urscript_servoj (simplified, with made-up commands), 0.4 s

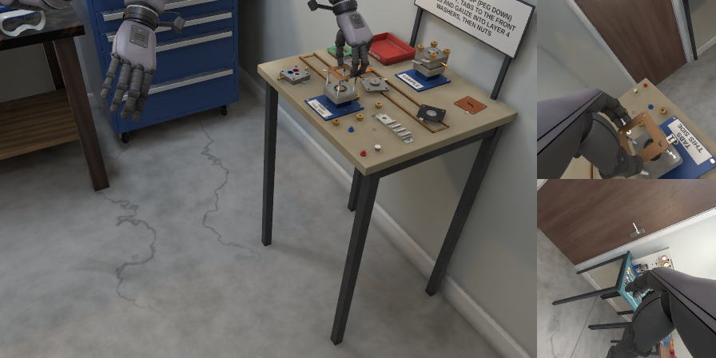R joints -17 26 135 159 94 -157, 339 -368 261, -13 -48 -87, 90 -42 10, 96, tips 15 -12 123, 26 105 124, 5 106 125, -16 106 122, -40 102 103. L joints -16 4 109 15 -56 -17, 389 262 120, 2 -1 -100, -96 26 -2, 52, tips 15 -14 124, 24 -81 125, 5 -83 125, -12 -43 55, -28 -40 51. Torso joints 705. Base. Camera 1108 -761 797, -52 53 -66, 70 72 3
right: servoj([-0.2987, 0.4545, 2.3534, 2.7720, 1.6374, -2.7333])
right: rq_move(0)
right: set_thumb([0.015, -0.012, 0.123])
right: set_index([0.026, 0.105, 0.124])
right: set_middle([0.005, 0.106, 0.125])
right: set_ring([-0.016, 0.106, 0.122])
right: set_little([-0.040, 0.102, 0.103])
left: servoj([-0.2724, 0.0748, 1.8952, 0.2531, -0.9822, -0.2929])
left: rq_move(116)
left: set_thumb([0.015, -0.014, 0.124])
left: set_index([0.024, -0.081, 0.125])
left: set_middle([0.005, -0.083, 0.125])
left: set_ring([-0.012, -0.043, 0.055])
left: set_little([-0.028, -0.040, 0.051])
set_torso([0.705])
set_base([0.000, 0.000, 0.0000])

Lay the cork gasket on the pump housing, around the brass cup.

left: servoj([-0.2762, 0.0642, 1.8828, 0.2280, -0.9753, -0.3011])
left: rq_move(155)
left: set_thumb([0.016, -0.029, 0.122])
left: set_index([0.024, -0.075, 0.125])
left: set_middle([0.005, -0.074, 0.123])
left: set_little([-0.027, -0.040, 0.051])
set_base([0.000, 0.000, -0.0004])
